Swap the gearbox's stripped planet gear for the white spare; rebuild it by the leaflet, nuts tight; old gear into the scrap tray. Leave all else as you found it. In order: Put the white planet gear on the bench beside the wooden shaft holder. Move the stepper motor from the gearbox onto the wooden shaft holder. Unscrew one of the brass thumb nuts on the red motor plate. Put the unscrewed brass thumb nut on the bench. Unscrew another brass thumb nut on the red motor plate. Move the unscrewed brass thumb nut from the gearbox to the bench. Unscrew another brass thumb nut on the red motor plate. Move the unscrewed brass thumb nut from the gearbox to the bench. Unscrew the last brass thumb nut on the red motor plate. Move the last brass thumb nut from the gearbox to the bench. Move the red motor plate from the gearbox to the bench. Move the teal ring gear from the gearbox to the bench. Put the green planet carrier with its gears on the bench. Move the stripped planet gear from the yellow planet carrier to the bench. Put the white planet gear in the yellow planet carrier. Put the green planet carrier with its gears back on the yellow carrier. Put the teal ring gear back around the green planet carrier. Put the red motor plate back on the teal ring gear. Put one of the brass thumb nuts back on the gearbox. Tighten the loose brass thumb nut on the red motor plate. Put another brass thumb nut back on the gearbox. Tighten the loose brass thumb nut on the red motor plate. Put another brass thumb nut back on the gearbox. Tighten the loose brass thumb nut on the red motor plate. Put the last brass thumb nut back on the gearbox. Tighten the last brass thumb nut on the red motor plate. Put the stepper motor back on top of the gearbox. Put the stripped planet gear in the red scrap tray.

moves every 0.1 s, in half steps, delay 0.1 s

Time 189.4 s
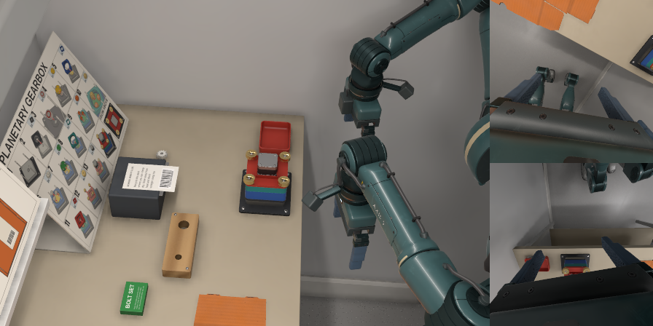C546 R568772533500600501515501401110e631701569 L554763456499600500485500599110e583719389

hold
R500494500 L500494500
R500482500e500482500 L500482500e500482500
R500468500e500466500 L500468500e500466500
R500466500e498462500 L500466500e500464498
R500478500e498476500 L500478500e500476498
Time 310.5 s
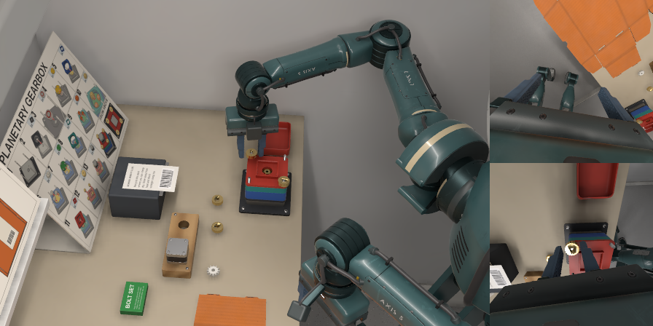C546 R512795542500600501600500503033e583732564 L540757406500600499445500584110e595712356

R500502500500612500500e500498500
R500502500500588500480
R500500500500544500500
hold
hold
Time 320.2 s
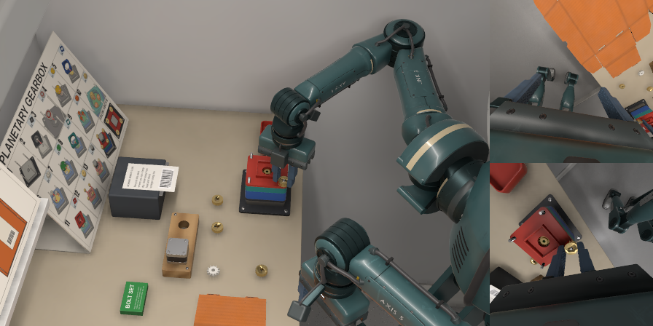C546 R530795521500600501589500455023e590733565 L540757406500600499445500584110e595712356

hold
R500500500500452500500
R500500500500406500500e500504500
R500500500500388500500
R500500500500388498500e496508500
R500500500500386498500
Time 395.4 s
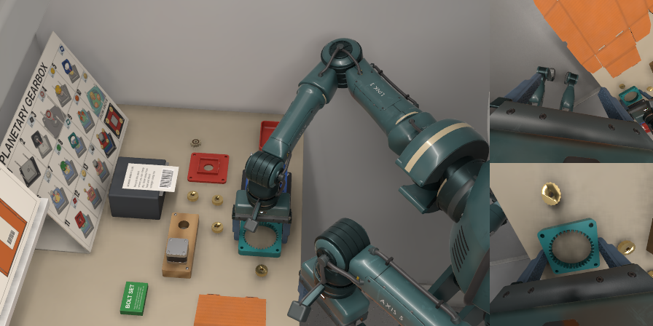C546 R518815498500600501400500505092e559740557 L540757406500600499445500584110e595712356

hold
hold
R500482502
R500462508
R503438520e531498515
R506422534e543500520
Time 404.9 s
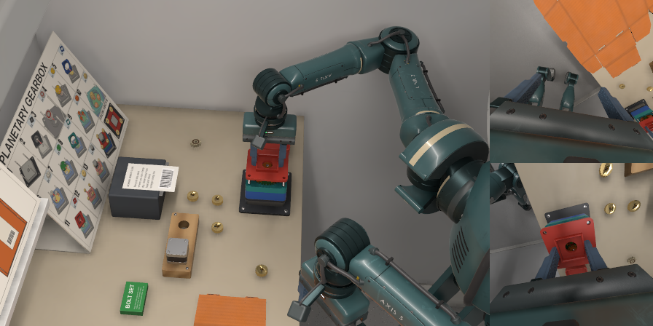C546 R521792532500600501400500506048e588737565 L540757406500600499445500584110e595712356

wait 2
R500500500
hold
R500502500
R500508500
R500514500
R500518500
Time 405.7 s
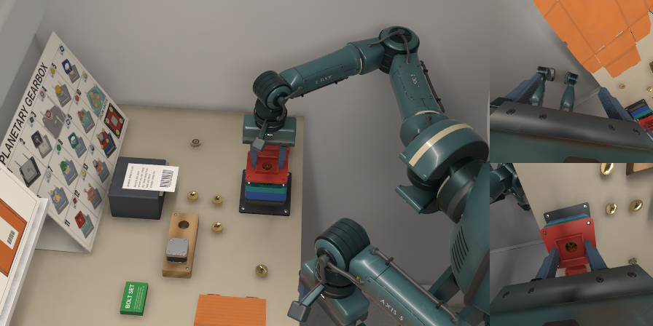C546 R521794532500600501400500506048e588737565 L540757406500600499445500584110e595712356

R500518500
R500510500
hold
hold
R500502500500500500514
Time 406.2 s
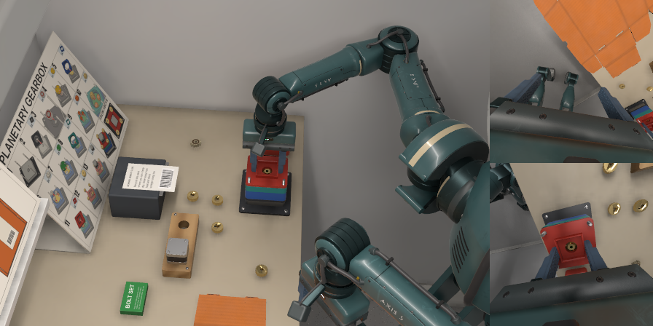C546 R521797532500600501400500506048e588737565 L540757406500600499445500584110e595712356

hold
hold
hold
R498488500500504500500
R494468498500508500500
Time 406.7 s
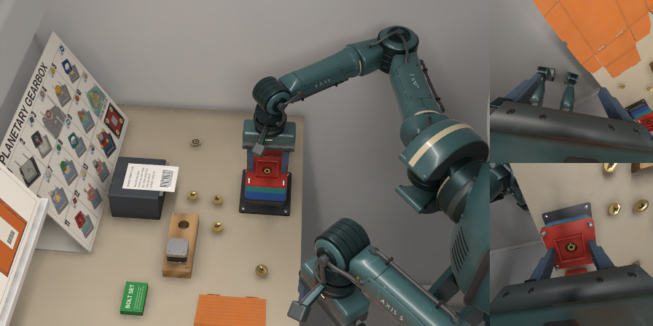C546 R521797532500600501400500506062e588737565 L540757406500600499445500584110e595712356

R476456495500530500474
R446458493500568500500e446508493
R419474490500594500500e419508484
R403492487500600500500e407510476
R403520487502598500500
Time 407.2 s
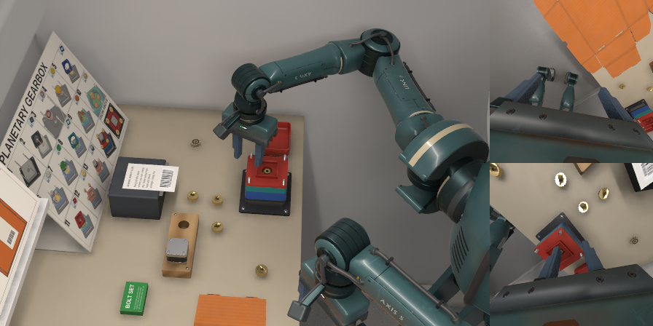C546 R508788530501600501418500557037e577738564 L540757406500600499445500584110e595712356

R409548486502592502500
R417570488500586502500
R421576490500584502500
R436568493502574500500
R452552494502554502500
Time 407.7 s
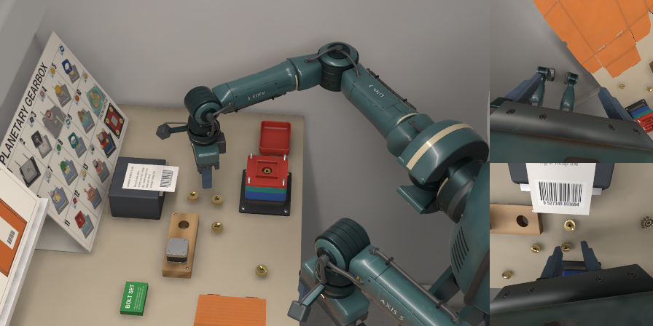C546 R485802527501600501485500599036e556741555 L540757406500600499445500584110e595712356

R472532497500532502500
R490514500500514502500
hold
R500500500
hold
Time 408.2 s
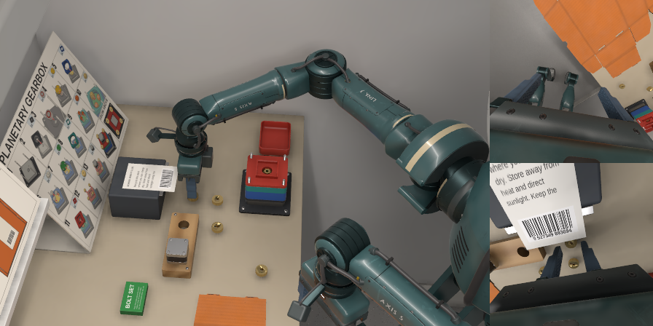C546 R480808526500600501506499600036e550743551 L540757406500600499445500584110e595712356

R498508500
R498520500
R498528500
R500530500
R500522500
R500510498
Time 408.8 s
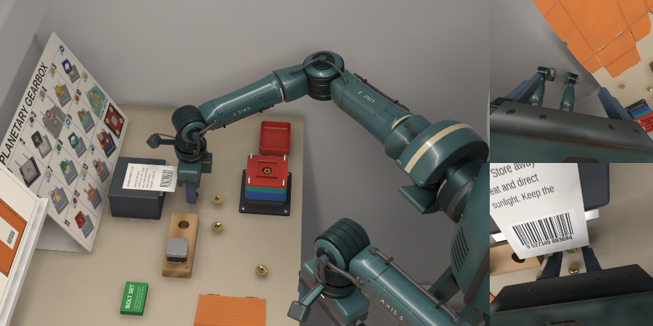C546 R479813526500600501506499600036e549743550 L540757406500600499445500584110e595712356

hold
R500500500
R500500502500500500477
hold
R500500500
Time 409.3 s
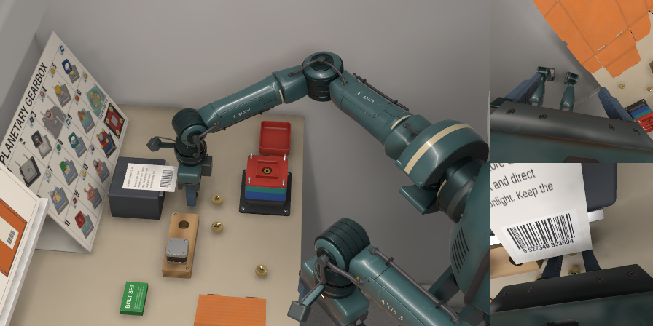C546 R479814526500600501506499600030e549743550 L540757406500600499445500584110e595712356

hold
hold
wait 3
R506484500500486500500
R514468499500468500500
R528458499500438500500
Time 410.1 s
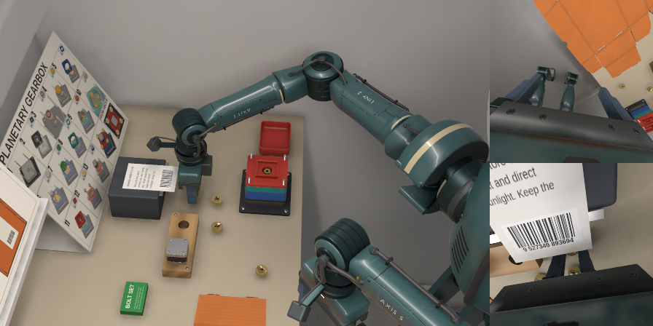C546 R480813526500600501502499600023e549743551 L540757406500600499445500584110e595712356

R540458496500412498500
R546458496500398498500
R548460496500394500500
R548462496498394500500e539496524
R548462496500394498500
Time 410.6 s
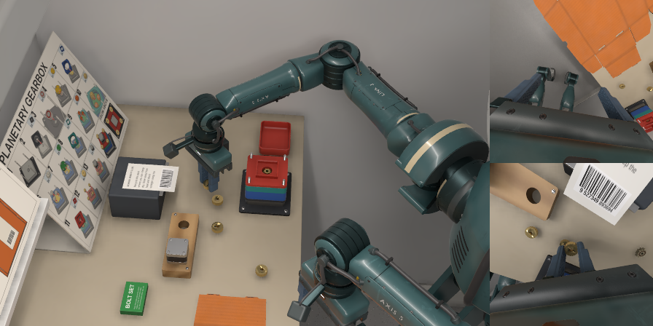C546 R490802525500600501431499572023e558739556 L540757406500600499445500584110e595712356

R546462496500392498500
R548464496500392498500
R550468494500392498500
R552472496500394498500e539496514
R556480495500394498500e541504514
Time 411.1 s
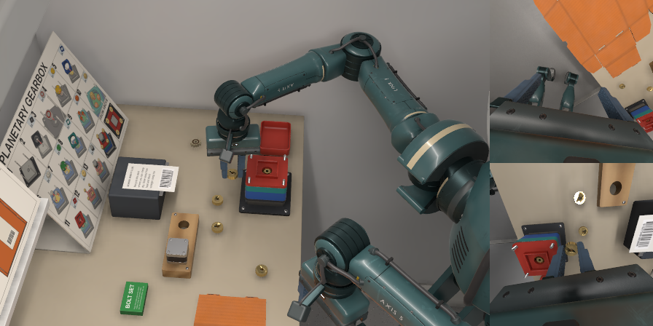C546 R503792524500600501402500480023e568738561 L540757406500600499445500584110e595712356

R560488495500392498500
R562494493500392498500
R564498493498394498500
R562502495498396498500e555500511
R560504495500400498500e548504508
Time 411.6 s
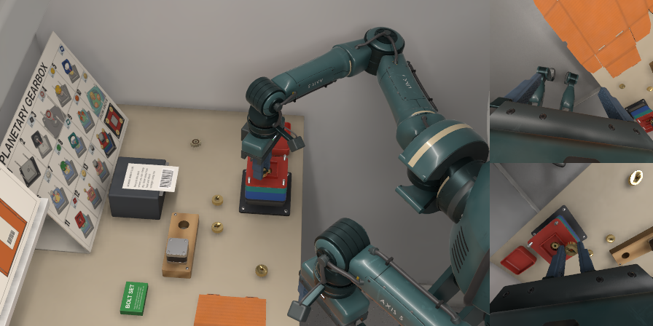C546 R519789522500600501463501407023e581737564 L540757406500600499445500584110e595712356

R546506496500422500500e538504504
R530508497500448500500
R514504499500472498500
R504502500
hold
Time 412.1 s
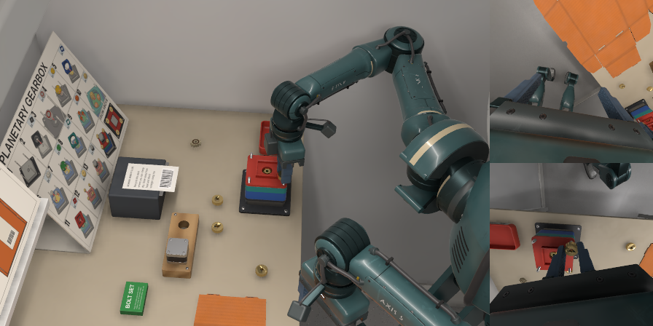C546 R530791522500600501524501403023e590737565 L540757406500600499445500584110e595712356

hold
R500504500500494502500
R500508500500490502500
R502512500
R500510500500498500500
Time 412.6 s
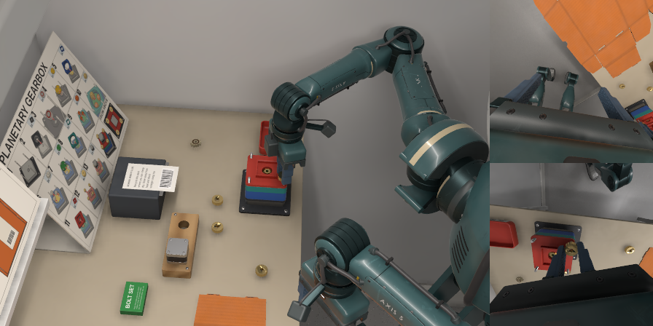C546 R530792521500600501528501404023e590737565 L540757406500600499445500584110e595712356

R500506500
hold
hold
hold
R500506500
R500512500
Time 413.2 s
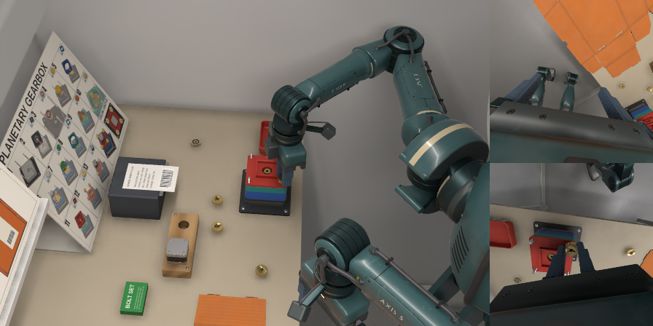C546 R530793521500600501529501404023e590737565 L540757406500600499445500584110e595712356

hold
R500502500
hold
hold
R500502500500546500500
R500502500500594500500e500500500
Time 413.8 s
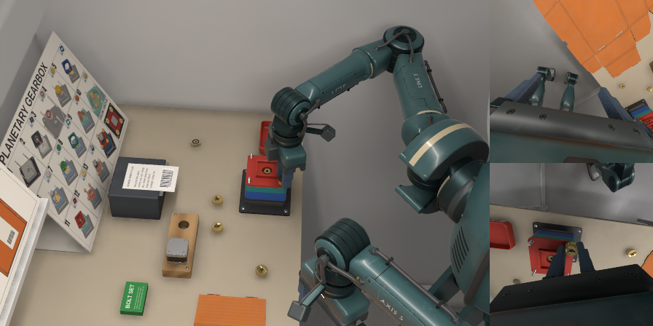C546 R530795521500600501526501403023e590737565 L540757406500600499445500584110e595712356

R500502500500614500500
R500502500500614500500e500500500
R500502500500614502500
R500502500500614502500e502500500
R498502500500616500500
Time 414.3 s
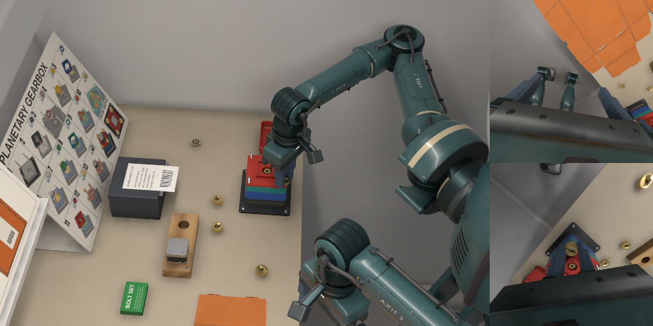C546 R530795521500600501431500428023e591736565 L540757406500600499445500584110e595712356

R498502500500616500500e498498500
R498502500500614500500
R498502500500614500500e498504500
R498502500500614502500
R498502500500614502500
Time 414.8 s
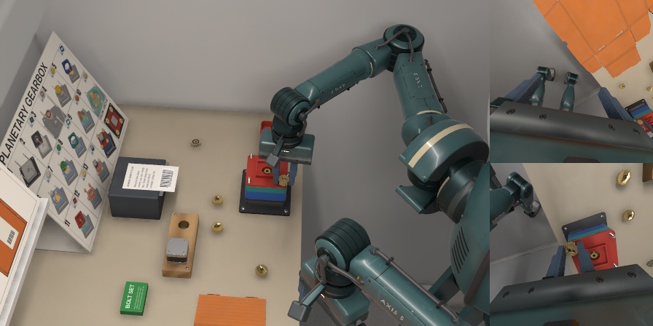C546 R530795521500600501403500526023e590736565 L540757406500600499445500584110e595712356

R498502500500614500500e500498500
R498502500500614502500
R498502500502612502500e498502500
R498502502500614500500
R498500502500614500500
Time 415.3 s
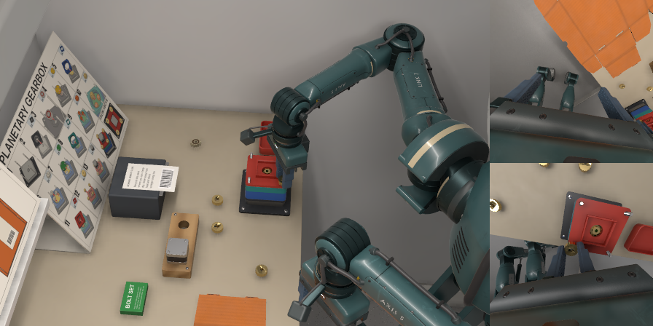C546 R530795521500600501475499597023e590735565 L540757406500600499445500584110e595712356

R498500500502614502500e500494500
R498500500502614502500
R498500500500614500500e498500500
R500500500500614500500
R500500502500614500500e498500498
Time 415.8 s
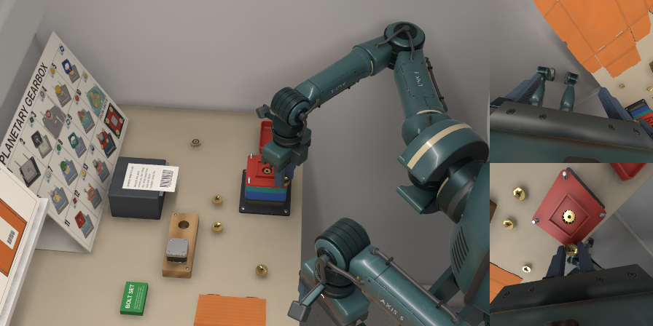C546 R530795521500600501572499569023e590734565 L540757406500600499446500584110e595712356

R500500500500614500500
R500500500502614502500e500498500
R500500500500614500500
R500500500500606500500e500498500
R500500500500566500500
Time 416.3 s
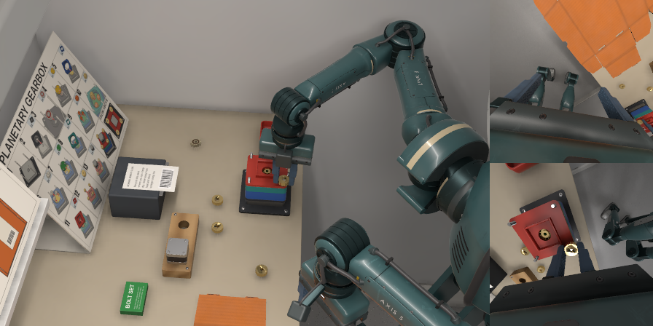C546 R530795521500600501596500472023e590733565 L540757406500600499445500584110e595712356

R500500500500524500500
hold
hold
R500500500500500500510
hold
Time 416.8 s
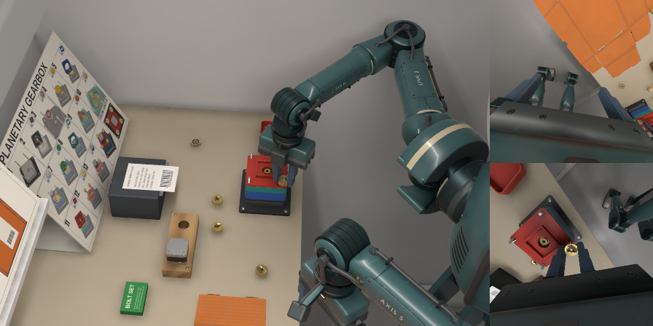C546 R530795521500600501589500453025e590733565 L540757406500600499445500584110e595712356

hold
hold
R500500500500492500500
R500500500500452500500
R500500500500410500500e500504500
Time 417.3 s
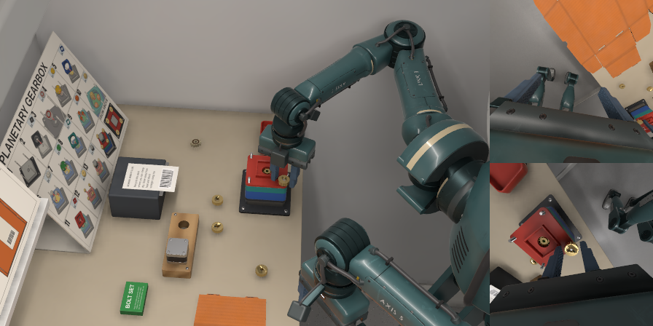C546 R530795521500600501591500459033e590733565 L540757406500600499445500584110e595712356

R500500500500390500500
R500500500500388500500e500504500
R500500500500388500500
R500500500500386500500e502506502
R500500500500386500500
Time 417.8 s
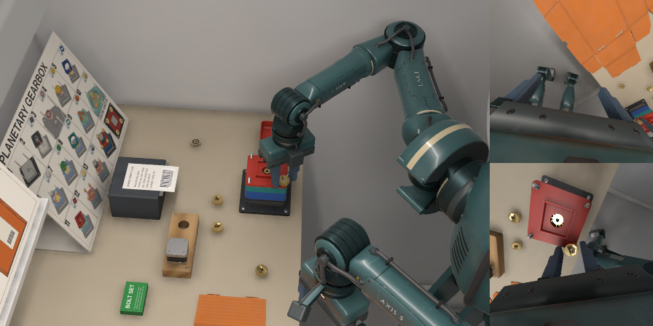C546 R530795521500600501583500556033e591734565 L540757406500600499445500584110e595712356

R500500500500386500500e500504500
R500500500500386500500
R500500500500386500500e500506500
R500500502500386500500
R500500502500386500500e498504498
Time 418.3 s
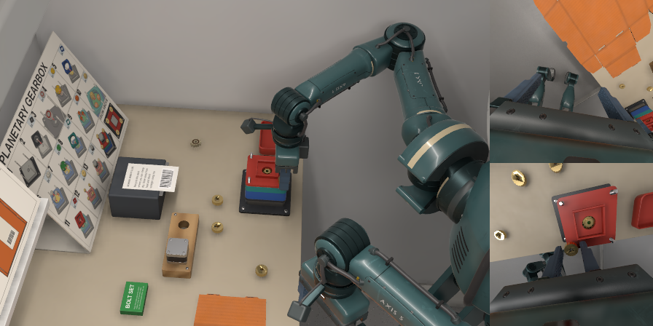C546 R530795522500600501492499600033e591735565 L540757406500600499445500584110e595712356

R500498500500386500500
R500500500500388500500e496506498
R500500500500388500500
R500500500500386500500
R500500500500386500500e500504500
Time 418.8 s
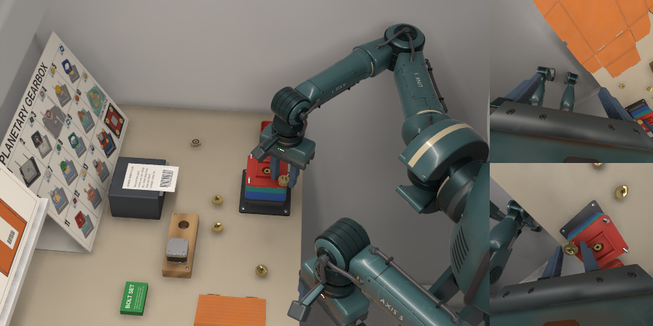C546 R530795522500600501409499542033e591736565 L540757406500600499446500584110e595712356

R500500500500386500500
R500500500500386498500e496508500
R500500500502386498500
R498500498500386500500
R500500500500386500500e500506500
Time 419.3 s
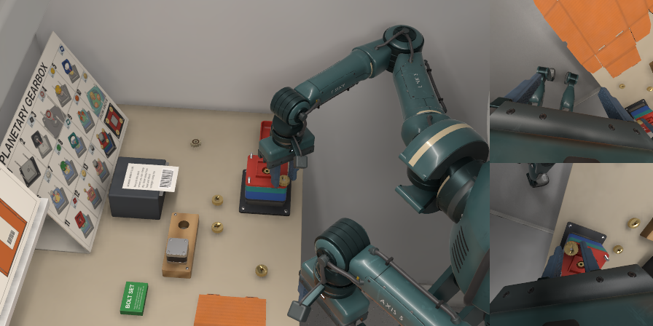C546 R530795522500600501419501442033e590737565 L540757406500600499445500584110e595712356

R500500500500386500500
R500500500500386500500
R500498500500386500500e498502498
R500498500500394498480
R500500500500434500500
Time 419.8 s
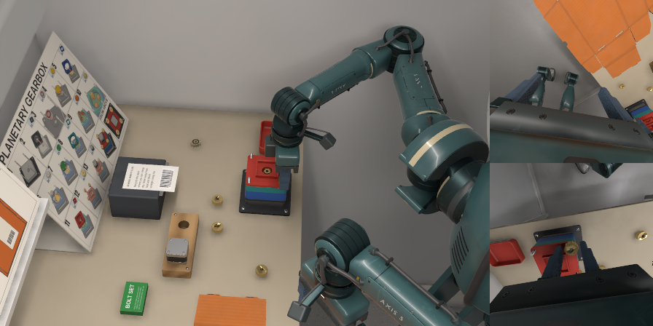C546 R530795521500600501510501401033e591737565 L540757406500600499445500584110e595712356

R500502500500476500500
hold
R500502500500508500500
R500502500500548500500e502502502
R500502500500590500500
